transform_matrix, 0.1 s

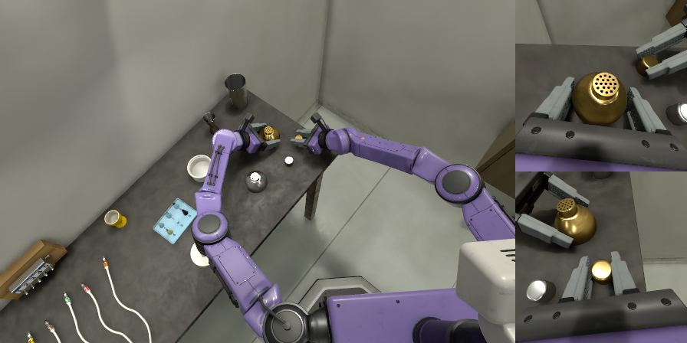R 679 157 824, 48 65 -60, 80 -59 0, 31. L 704 259 822, 42 -68 -60, -85 -52 0, 77. Camera 102 230 1829, 41 7 -91, -6 -99 -11
right matrix: 0.354 0.804 0.478 0.679 0.479 -0.595 0.646 0.157 0.804 0.001 -0.595 0.824; gripper: 0.031
left matrix: 0.314 -0.851 0.420 0.704 -0.507 -0.524 -0.684 0.259 0.803 0.002 -0.596 0.822; gripper: 0.077

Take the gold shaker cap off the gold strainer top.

right matrix: 0.355 0.804 0.477 0.679 0.479 -0.595 0.646 0.157 0.803 0.000 -0.596 0.824; gripper: 0.000
left matrix: 0.313 -0.854 0.416 0.704 -0.509 -0.520 -0.686 0.259 0.802 0.003 -0.597 0.821; gripper: 0.067
